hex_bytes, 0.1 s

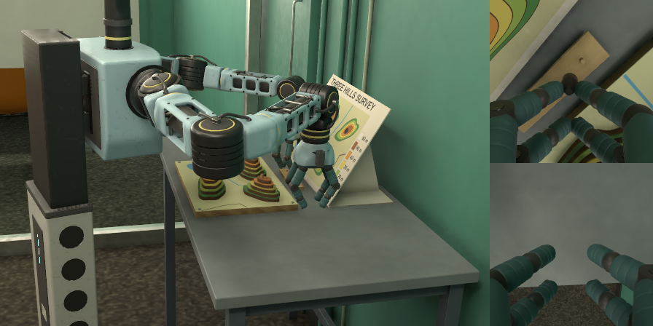R 158 555 1326, 0 100 0, 98 0 18, 26, tips 18 -21 131, 19 21 131, -19 21 131, -19 -21 131. L 140 642 1781, 0 100 -1, -57 0 -82, 8, tips 19 10 131, 19 -14 131, -19 -7 130, -19 7 130. Base. Camera 1521, 1 34 94, 100 -3 0

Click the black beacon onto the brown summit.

805801800800800800C448008008008008008008008008008008008007F790C73B800800800FFF8008008008008147F78008107F88007F07F8800800800
